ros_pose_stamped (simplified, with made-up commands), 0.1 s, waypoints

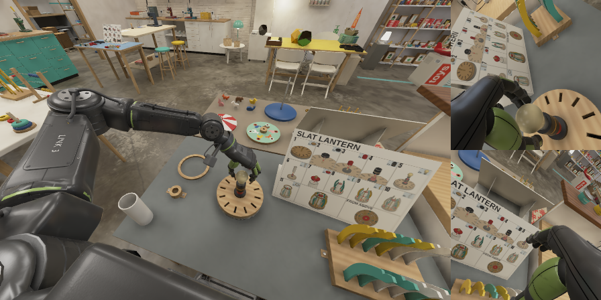R 350 -341 1197, 1 0 -100, 97 -25 1, 96, tips 15 -12 123, 21 106 124, 4 106 125, -13 107 122, -28 104 102. L 414 57 960, 1 1 -100, -12 99 1, 50, tips 15 -14 124, 23 -80 125, 6 -80 125, -10 -40 66, -22 -39 60. Base. Head 17 46. Camera 99 23 1413, 67 21 -72, 30 -96 0
right_pose: {position: {x: 0.3501, y: -0.3413, z: 1.1967}, orientation: {x: 0.791, y: 0.611, z: 0.002, w: 0.004}}
right_gripper: {position: 0.0960}
right_thumb: {thumb_x: 0.0150, thumb_y: -0.0120, thumb_z: 0.1231}
right_index: {index_x: 0.0211, index_y: 0.1056, index_z: 0.1242}
right_middle: {middle_x: 0.0039, middle_y: 0.1063, middle_z: 0.1253}
right_ring: {ring_x: -0.0125, ring_y: 0.1067, ring_z: 0.1216}
right_little: {little_x: -0.0282, little_y: 0.1044, little_z: 0.1022}
left_pose: {position: {x: 0.4138, y: 0.0573, z: 0.9599}, orientation: {x: -0.062, y: 0.998, z: 0.003, w: 0.006}}
left_gripper: {position: 0.0502}
left_thumb: {thumb_x: 0.0153, thumb_y: -0.0144, thumb_z: 0.1244}
left_index: {index_x: 0.0233, index_y: -0.0797, index_z: 0.1254}
left_middle: {middle_x: 0.0065, middle_y: -0.0796, middle_z: 0.1252}
left_ring: {ring_x: -0.0098, ring_y: -0.0400, ring_z: 0.0661}
left_little: {little_x: -0.0215, little_y: -0.0386, little_z: 0.0596}
base: {forward: 0.0000, left: 0.0000, turn_left: 0.000}
head: {pan: 0.300, tilt: 0.799}

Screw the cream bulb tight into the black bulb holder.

right_pose: {position: {x: 0.3508, y: -0.3421, z: 1.1961}, orientation: {x: 0.791, y: 0.611, z: 0.001, w: 0.000}}
left_pose: {position: {x: 0.4132, y: 0.0568, z: 0.9596}, orientation: {x: -0.194, y: 0.981, z: 0.000, w: 0.007}}
left_gripper: {position: 0.0508}
left_thumb: {thumb_x: 0.0158, thumb_y: -0.0141, thumb_z: 0.1243}
left_index: {index_x: 0.0232, index_y: -0.0798, index_z: 0.1254}
left_middle: {middle_x: 0.0064, middle_y: -0.0797, middle_z: 0.1251}
left_ring: {ring_x: -0.0098, ring_y: -0.0400, ring_z: 0.0658}
left_little: {little_x: -0.0211, little_y: -0.0391, little_z: 0.0592}
base: {forward: -0.0003, left: 0.0001, turn_left: 0.000}
head: {pan: 0.298, tilt: 0.799}
